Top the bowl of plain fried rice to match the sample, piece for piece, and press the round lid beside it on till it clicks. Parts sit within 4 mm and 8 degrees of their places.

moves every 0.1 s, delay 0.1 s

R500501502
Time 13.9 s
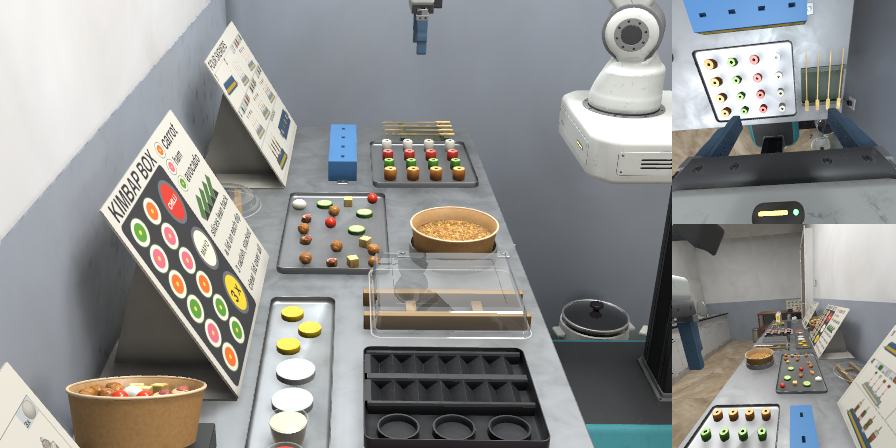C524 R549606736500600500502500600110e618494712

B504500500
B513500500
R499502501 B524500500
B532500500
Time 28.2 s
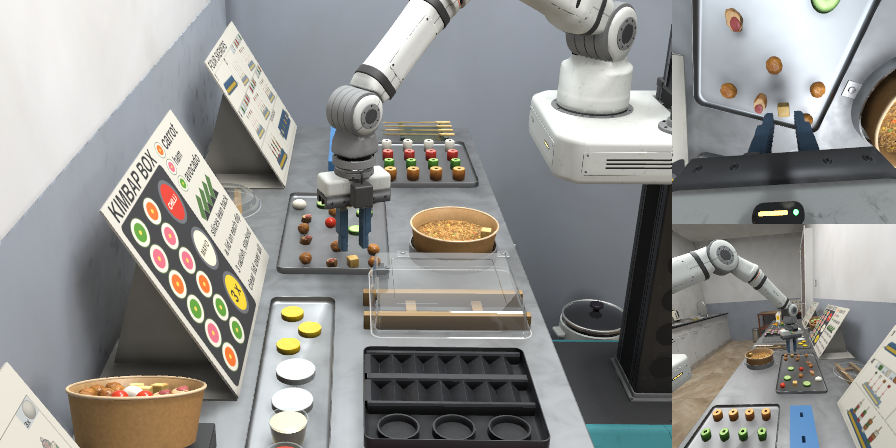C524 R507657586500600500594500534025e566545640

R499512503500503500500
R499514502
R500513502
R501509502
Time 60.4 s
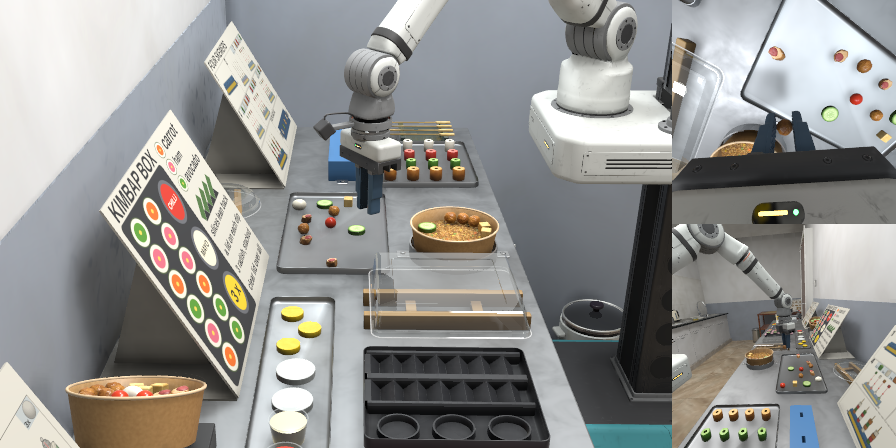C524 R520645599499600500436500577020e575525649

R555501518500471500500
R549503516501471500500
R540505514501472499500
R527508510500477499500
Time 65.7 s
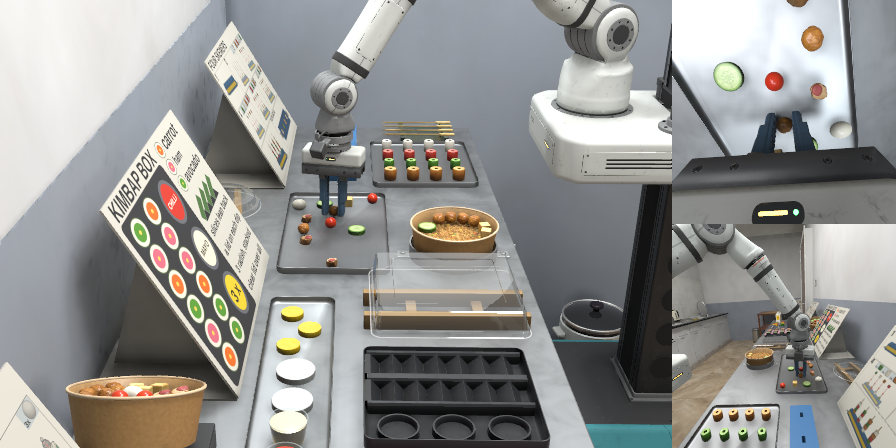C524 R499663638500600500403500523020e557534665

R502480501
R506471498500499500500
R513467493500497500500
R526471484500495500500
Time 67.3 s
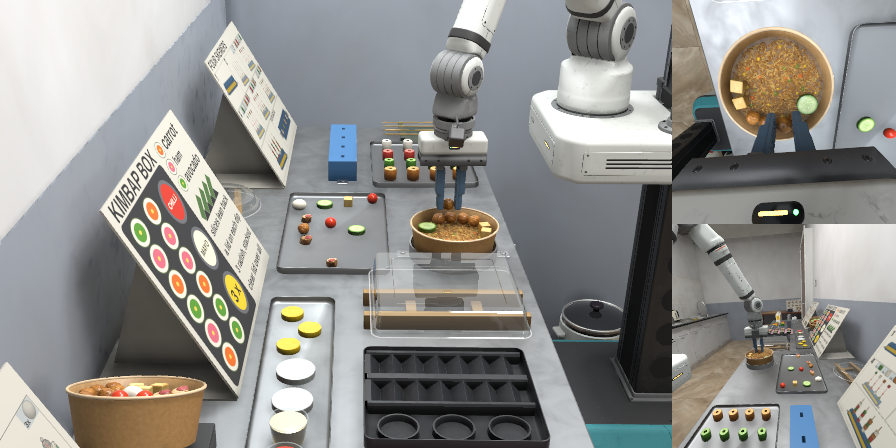C524 R550648604500600500400500498020e589514649

hold
R500501501
hold
R500502501
R500508501
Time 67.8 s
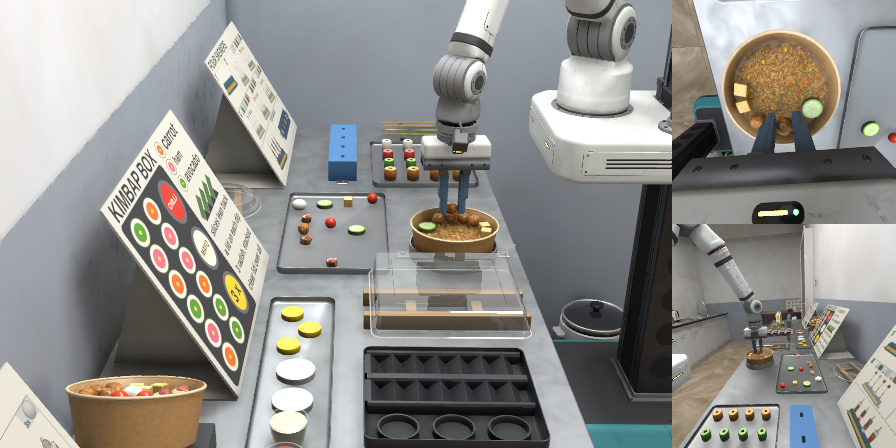C524 R550649604500600500400500498020e588515649

R500514501
R500515501
R500512501
R500507502
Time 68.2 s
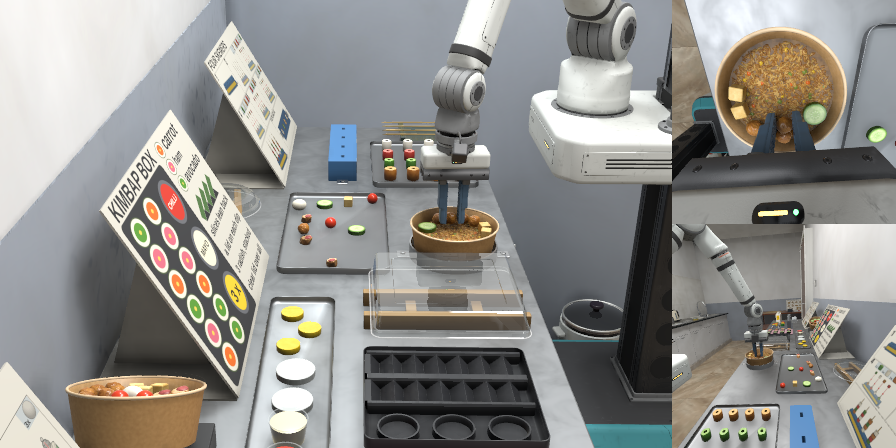C524 R550654604500600500400500498020e586518646

R500504503
R500503503
R500502502500500500503
hold
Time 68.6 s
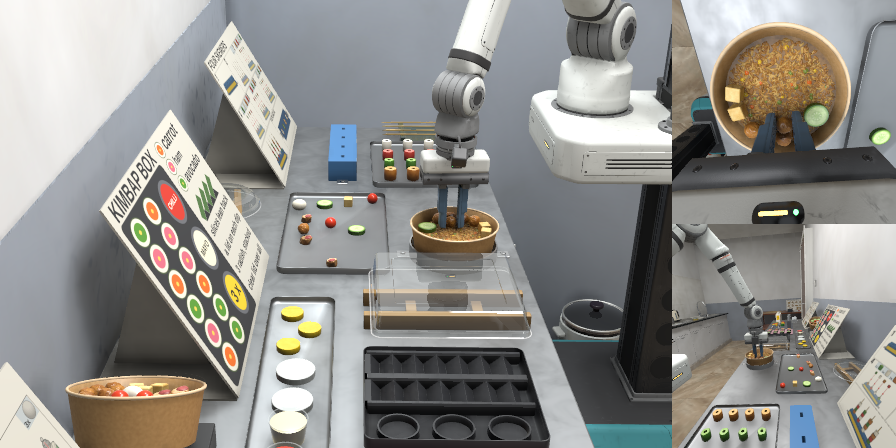C524 R550655604500600500400500498020e586518646

R500499501
R500488501
R498477502500502500500
R487478508500511500500
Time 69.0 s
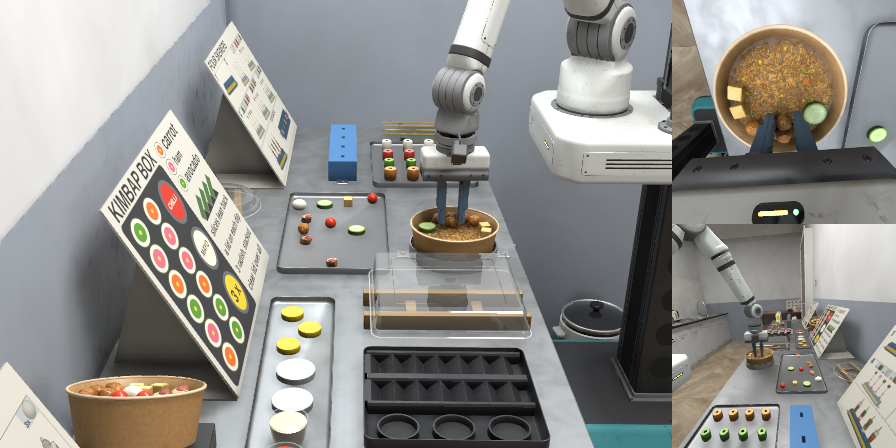C524 R550650604500600500400500499023e588515648

R474488514500523500518
R458496520500534500500
R449500524499541500500
R445504526499544500500
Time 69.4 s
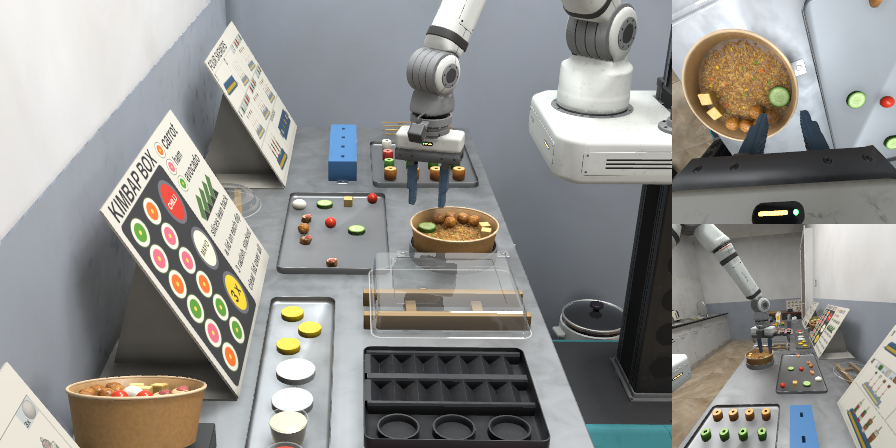C524 R534647611500600500410500543041e581516654

R447509526500545500500
R455515522500545500500
R465520517500543500500
R479520510500535500500
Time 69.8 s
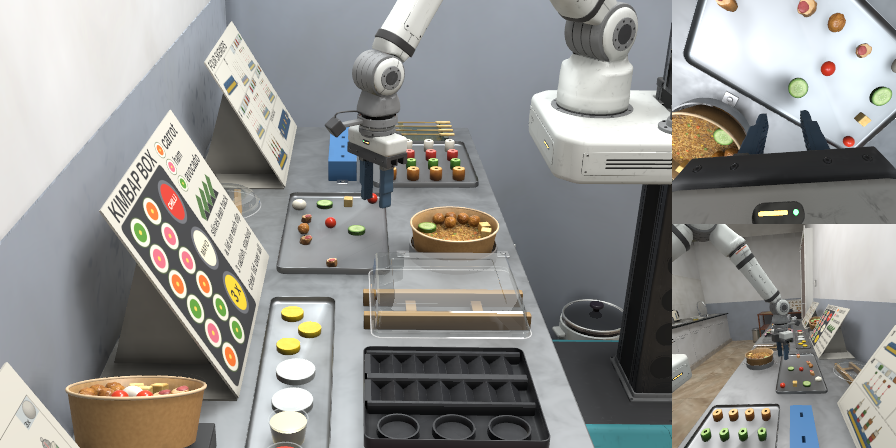C524 R515652620501600500454500589041e569525658

R491517505500524501500
R498510502500513501500
hold
hold
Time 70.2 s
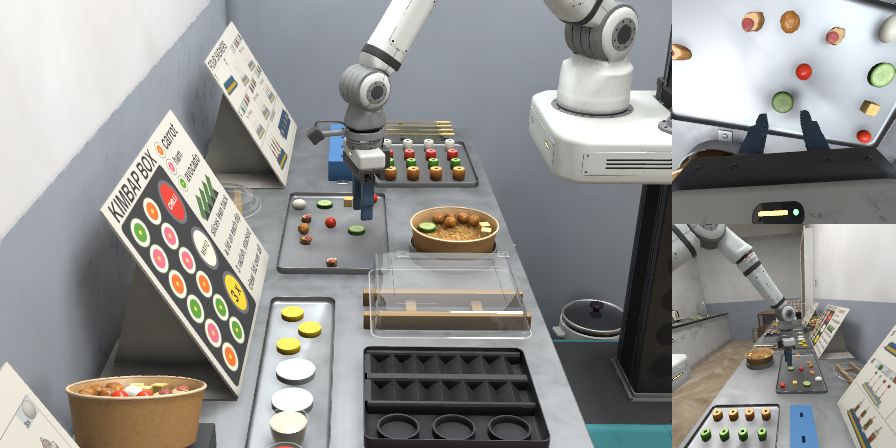C524 R512657621500600500476500597041e566528657

hold
R501506501
R501513501
R501518501
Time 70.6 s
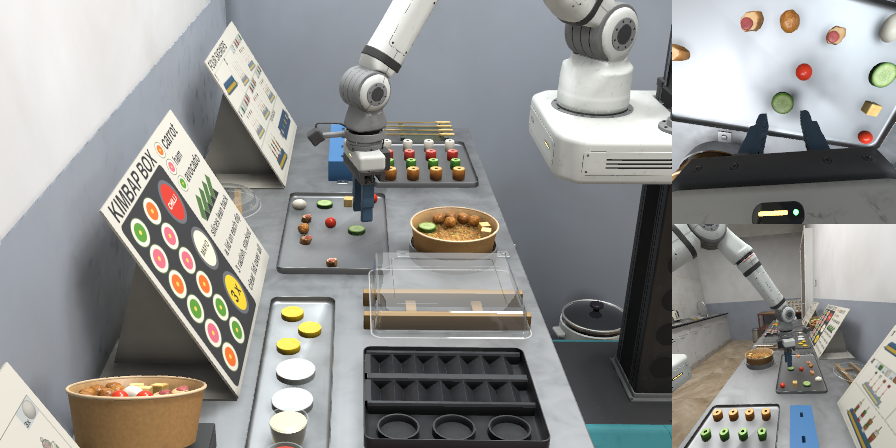C524 R513659621500600500476500597041e565529656

R500518501
R501513501
R500508501499500500487
hold
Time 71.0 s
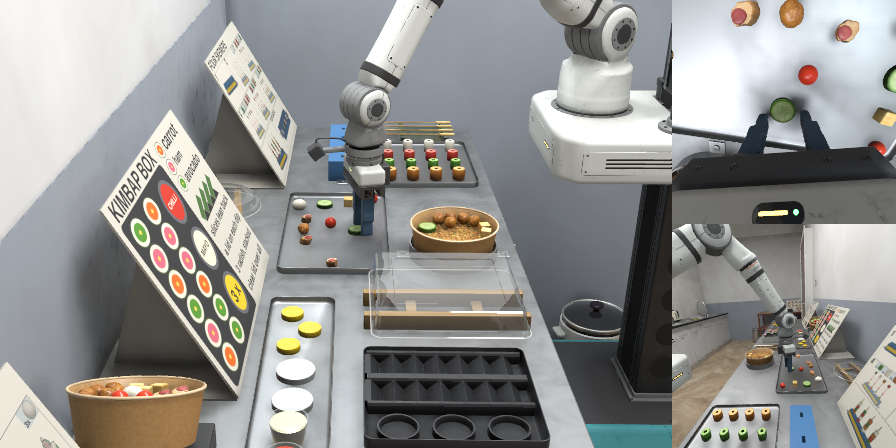C524 R513665621500600500476500597041e563533655

hold
hold
R501499502
R501490502
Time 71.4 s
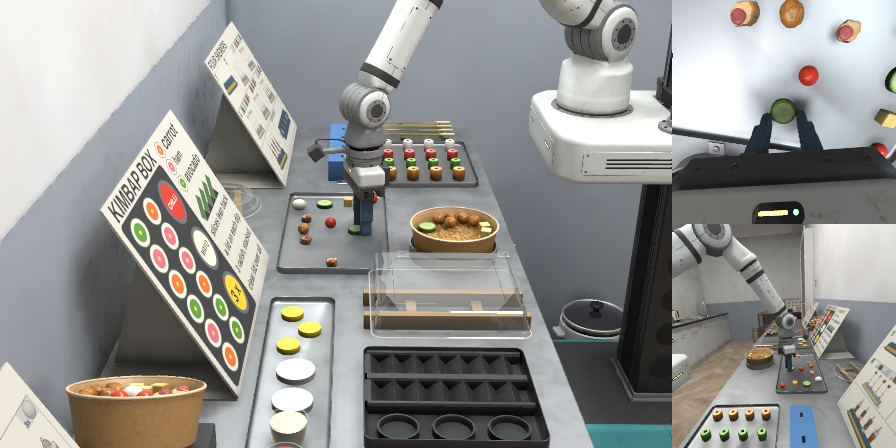C524 R513665621500600500476500597031e563533655

R501479500500501500496
R506469496500506500500
R513466489500513500500
R526470477500520500500
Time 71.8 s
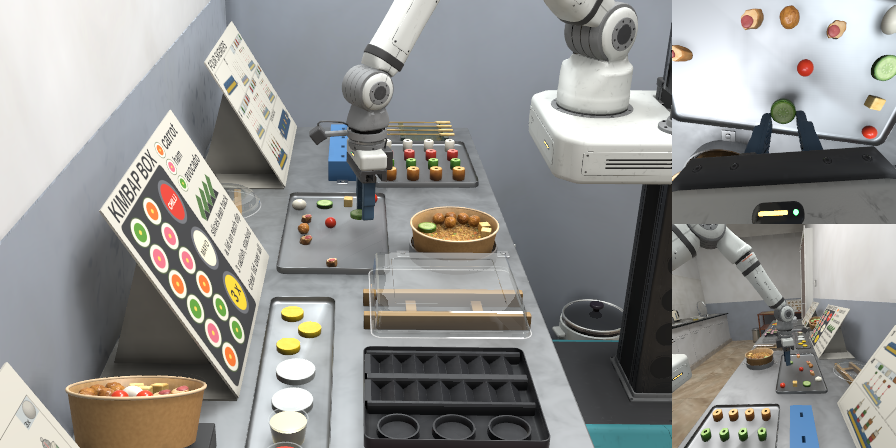C524 R515653619500600500485500599031e569525657

R537478467500524499500
R543487461500525499500
R544495461499526499500
R540501465499526500500
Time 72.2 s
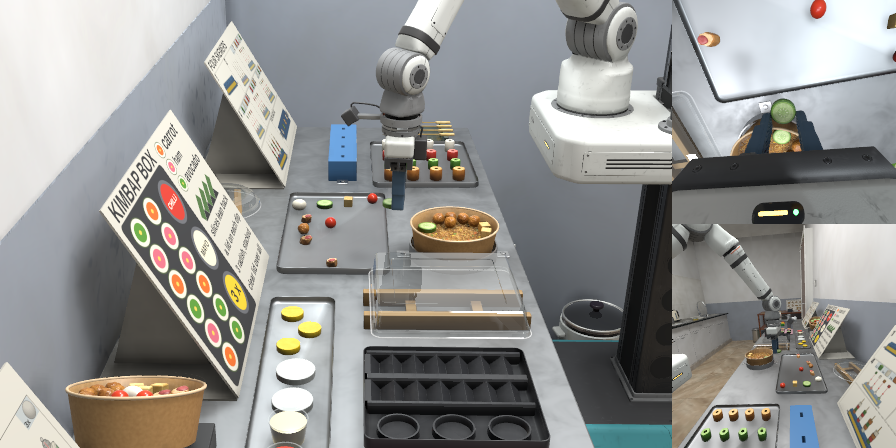C524 R532646603500600501522499598031e580519650

R533504471499525500500
R522508481499521500500
R513510490499515499500
R505507496
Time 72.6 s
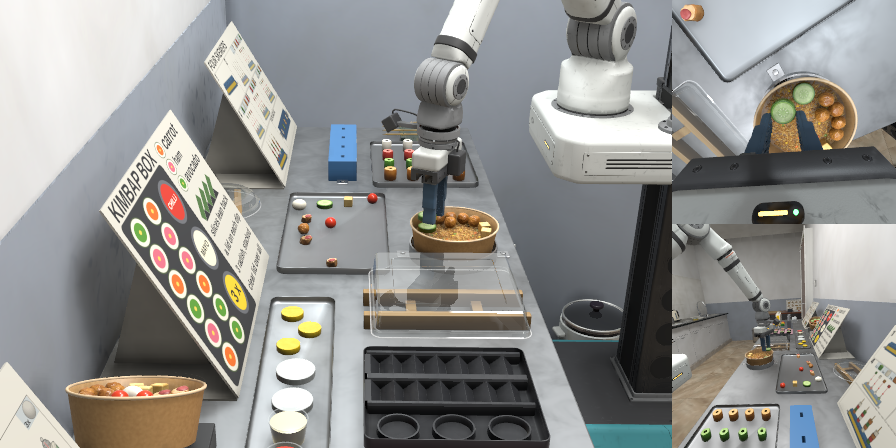C524 R542649594500600500550500587031e585520644

R501503500500502500500
hold
hold
R500508502
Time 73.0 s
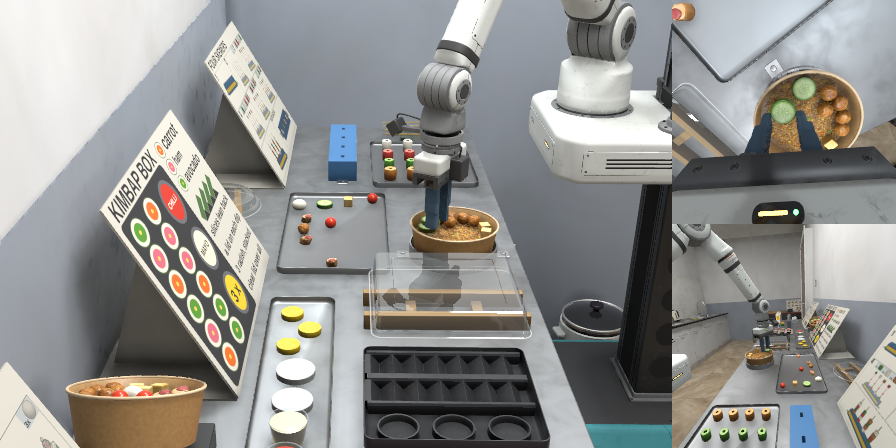C524 R542650594500600500552500586031e585521644

R500514503
R500515503
R499512502499499500500
R498508502
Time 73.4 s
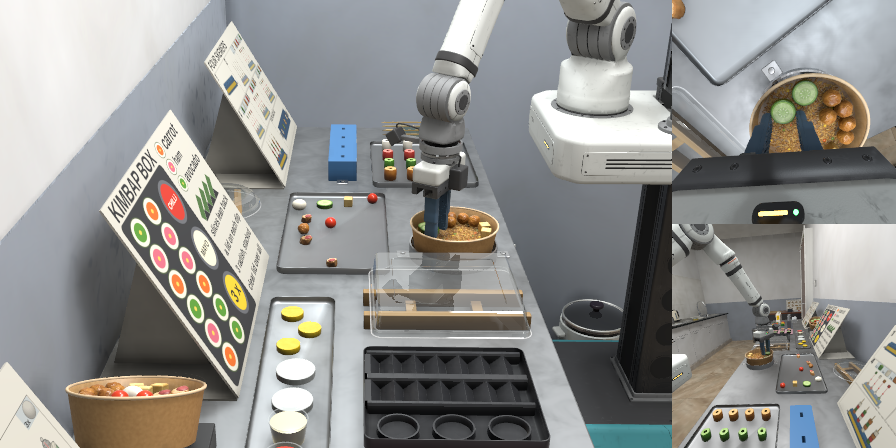C524 R542655594500600500551500586031e583524642

R497505502
R498502502
R500501502500500500510
R500501501
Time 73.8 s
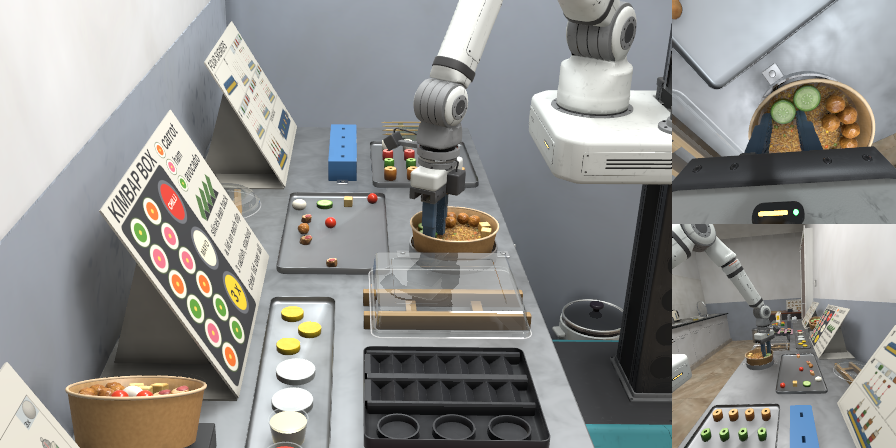C524 R542656595500600500551500586031e582524642

R500499501
R500486501
R499473504
R491475514500499500492
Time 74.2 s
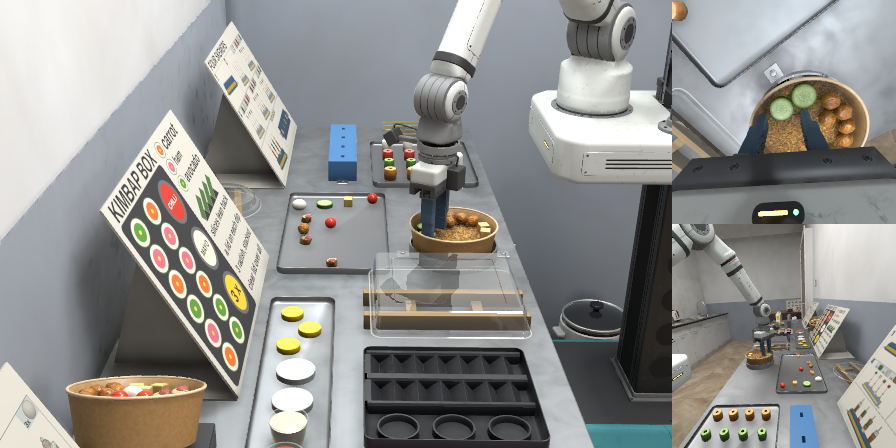C524 R541650595500600500551500586041e584521644

R481486526
R469496538500498500500
R463499548500497500507
R461500552500497500500
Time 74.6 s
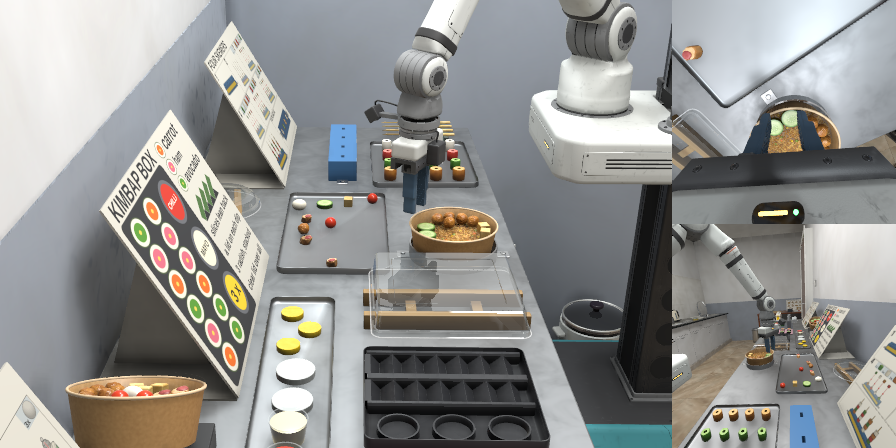C524 R530646609500600500548500588033e579518653

R460501552500497500500
R460502552501497500500
R460502553501497500500
R460504552
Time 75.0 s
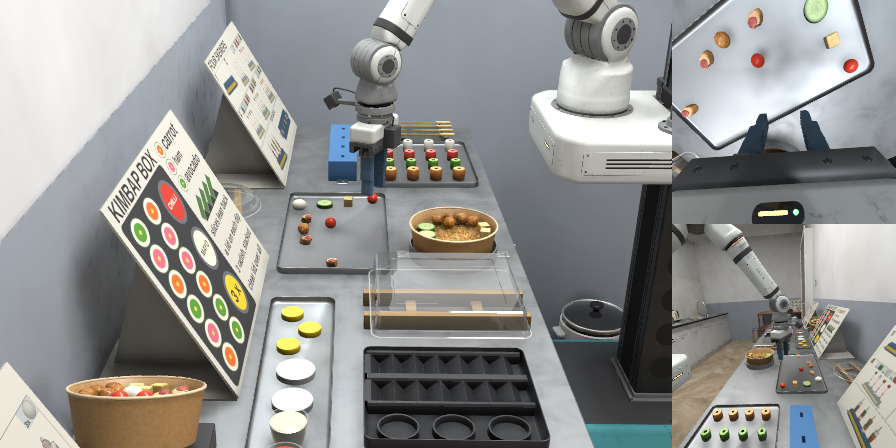C524 R513647631500600500544500590041e570520664

R461508550500497500500
R467515543500497500500
R475520533500497501500
R486521520501498501500
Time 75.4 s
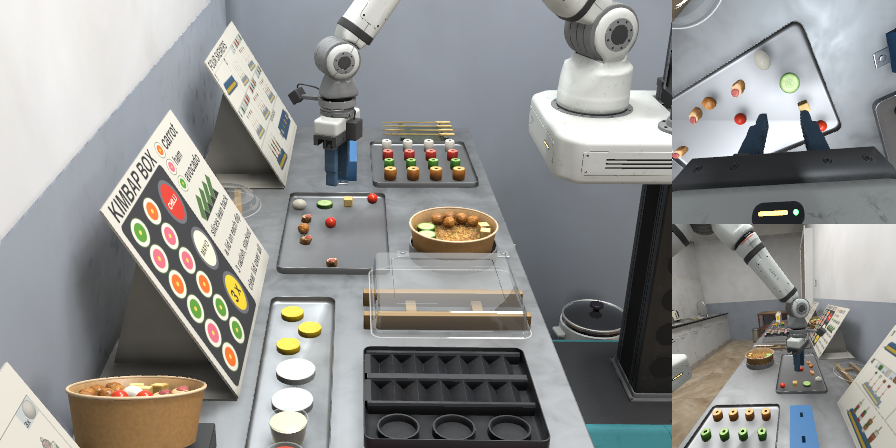C524 R499652649500600499541500591041e560526673

R494518509
R498511503500499500500
hold
hold
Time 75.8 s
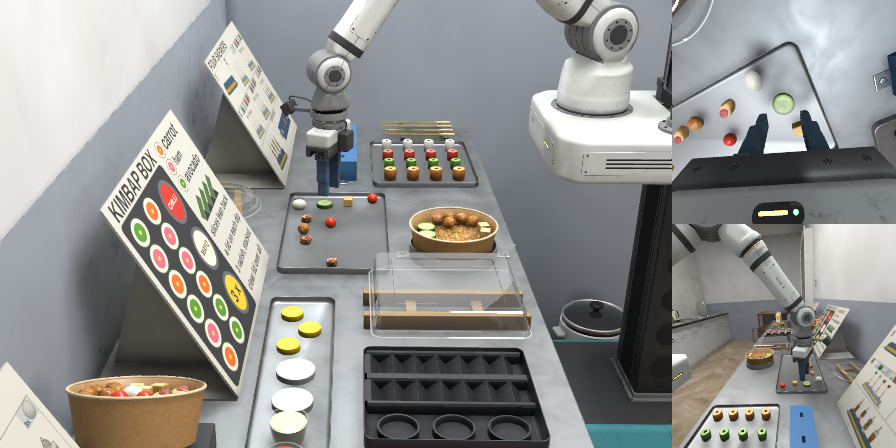C524 R497657651500600500539500592041e557529674

hold
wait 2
R502506501
R503513500
R503518500
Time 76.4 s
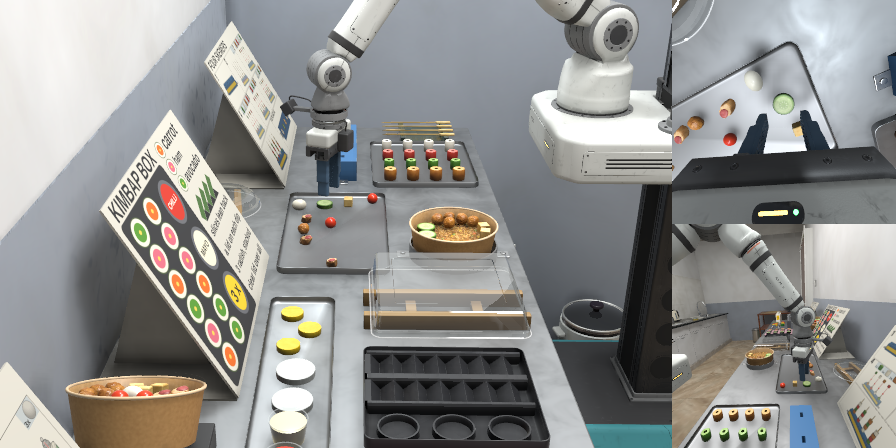C524 R498658651500600500539500592041e557530673

R501519500
R501514501
R500507501500500500487
hold
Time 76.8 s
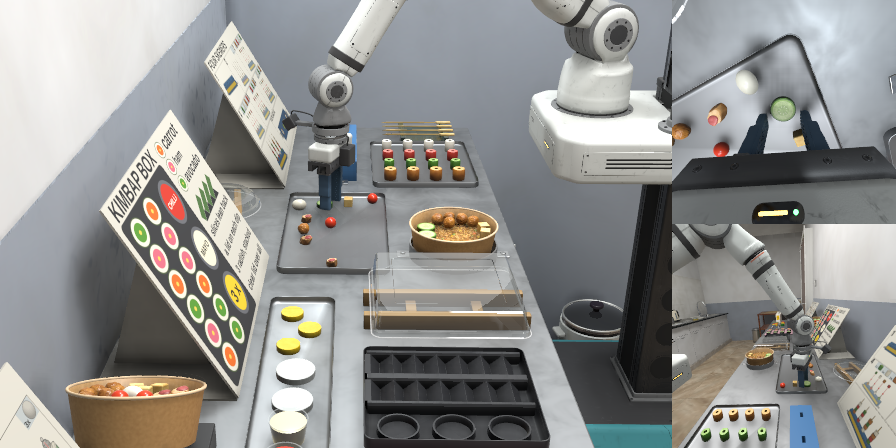C524 R498664650500600500539500592041e555533672

hold
hold
R500499502
R500491502
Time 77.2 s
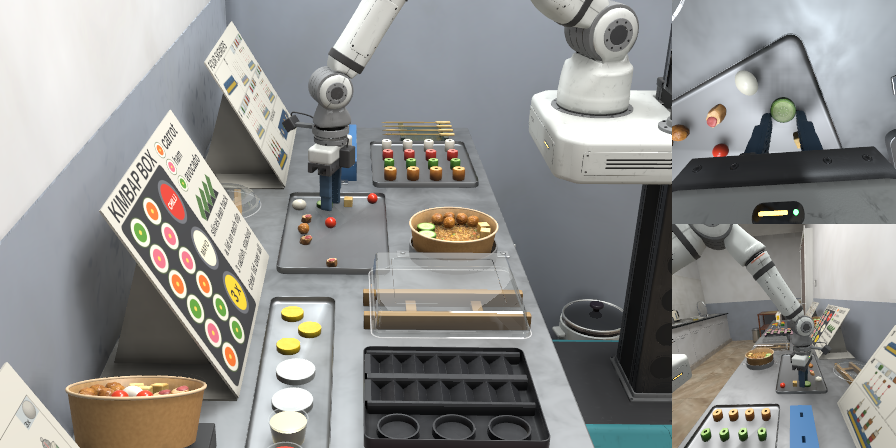C524 R498664650500600500539500592031e555533672

R501480500500500500497
R505470495500498500500
R511466488500495500500
R522470476500492500500
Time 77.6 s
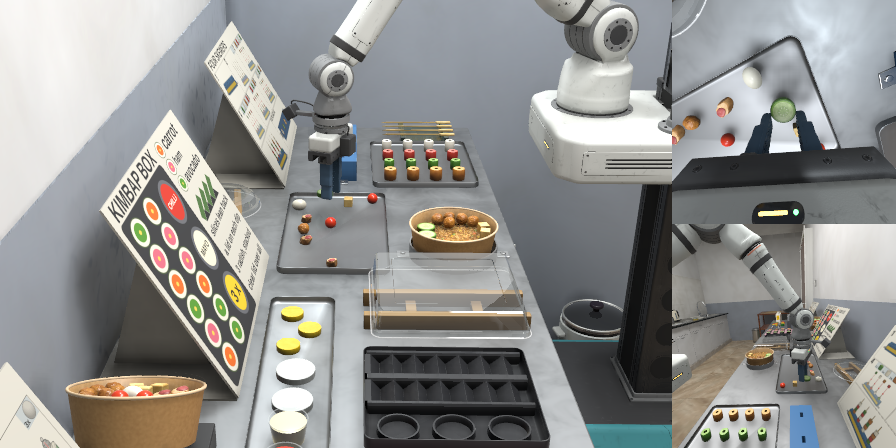C524 R500655649500600500537500593030e560526672

R531477464500491500500
R537487456500490500500
R538495454500490500500
R538499454499490499500
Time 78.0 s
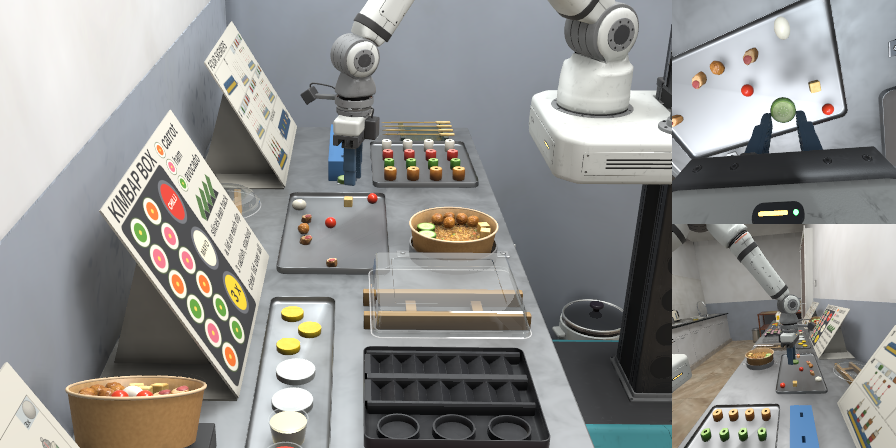C524 R513646633499600501524500597030e571519664

R538500455499490499500
R539501455500490499500
R538501454500490500500
R538501454499490500500
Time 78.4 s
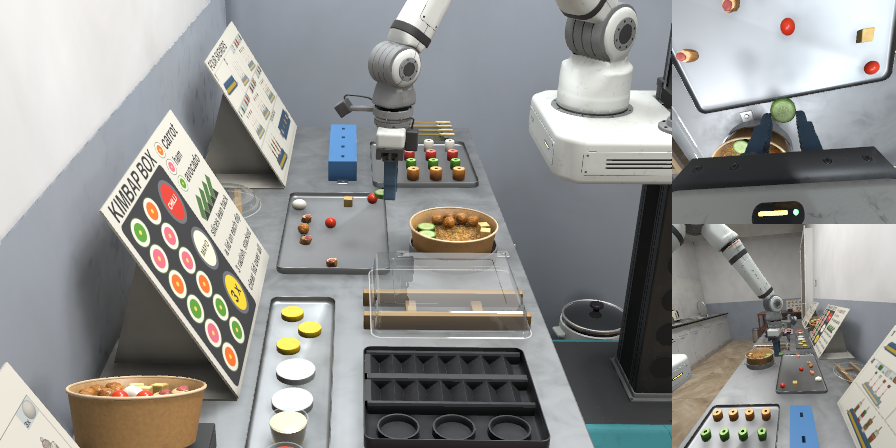C524 R529646613500600501510499600030e580518653

R538501456499490500500
R534502461499490499500
R527504467499490499500
R518508479500492499500
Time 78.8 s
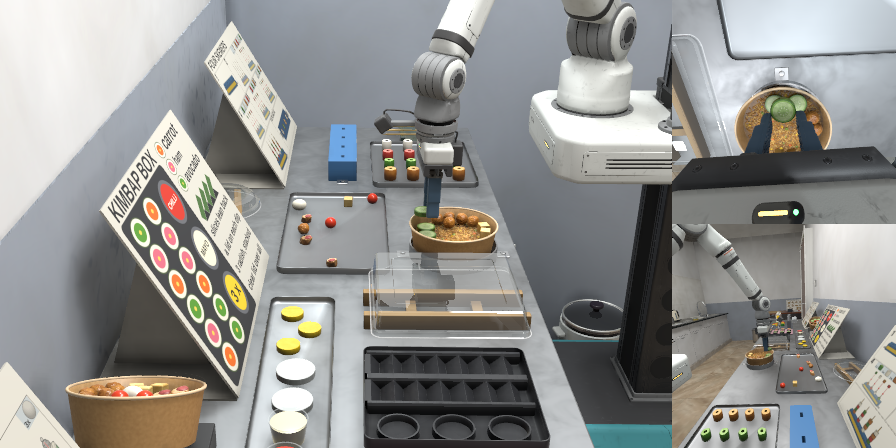C524 R543647595500600500495500600030e587519644

R510510489500494500500
R504507496
hold
hold
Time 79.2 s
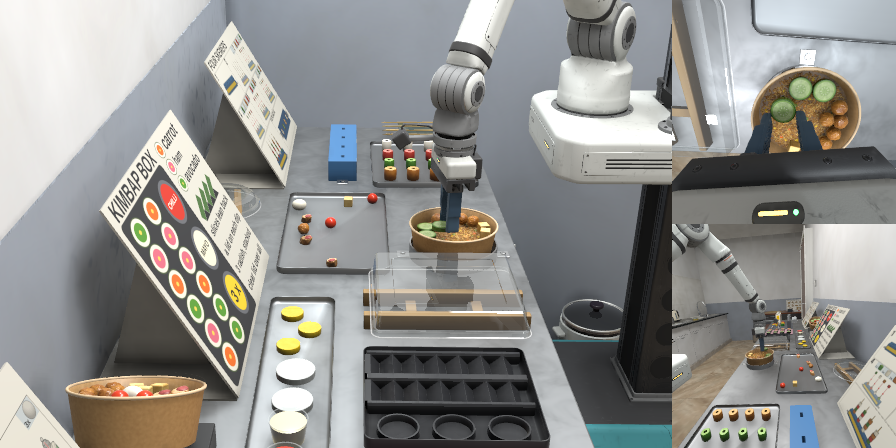C524 R547649590500600500488500599030e588521642

hold
R500508499
R499515498499501500500
R499516499
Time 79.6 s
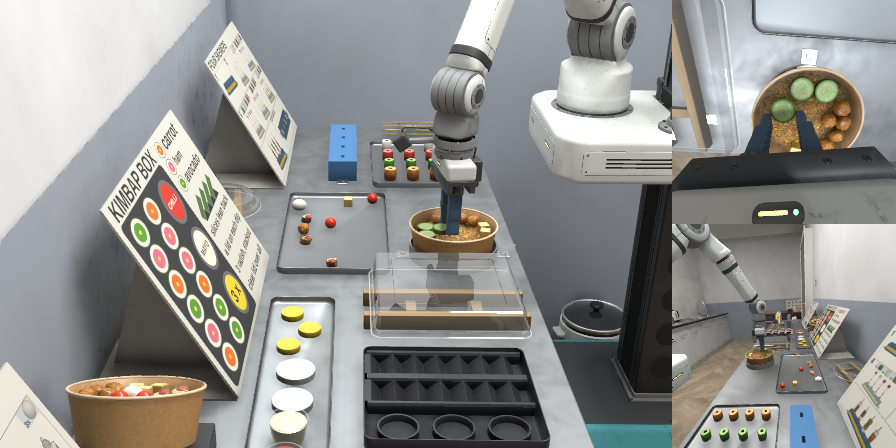C524 R547652589500600500488500599030e587522640

R499512501
R499507501500500500500
R498504500
R498502500
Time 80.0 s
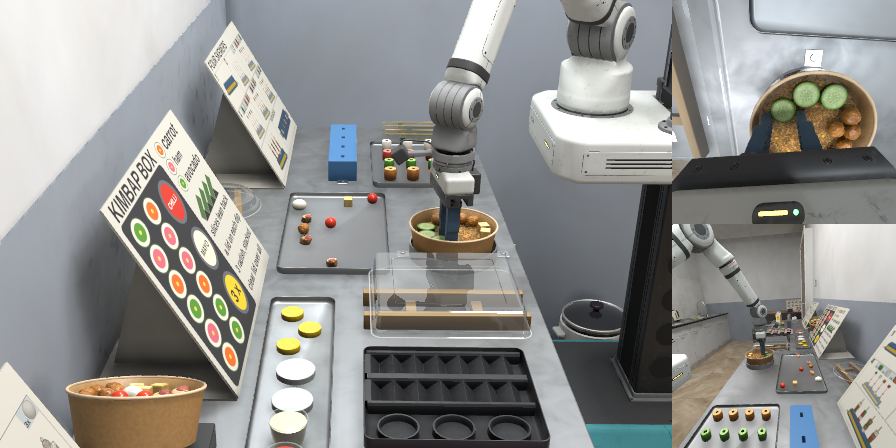C524 R546656589500600500489500599030e585525639

R499502501500500500503
hold
R500499501
R500485501
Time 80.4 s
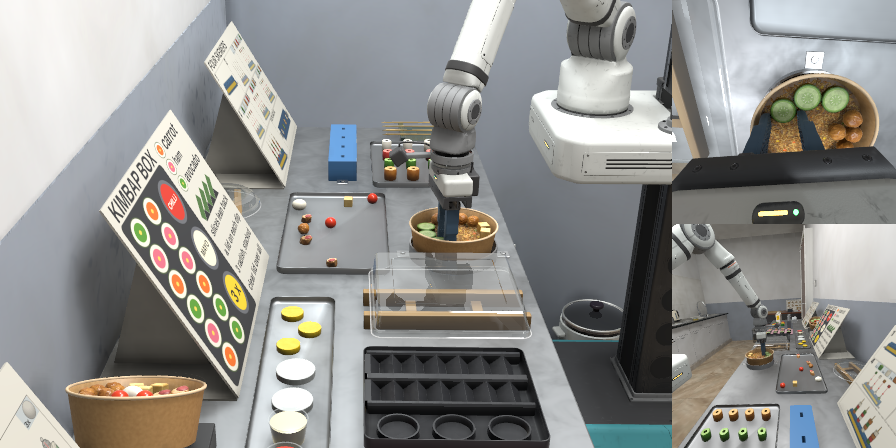C524 R546656589500600500489500599033e585525639

R498473502500499500500
R487475508500494500500
R474486514500488500497
R458496519500482500500
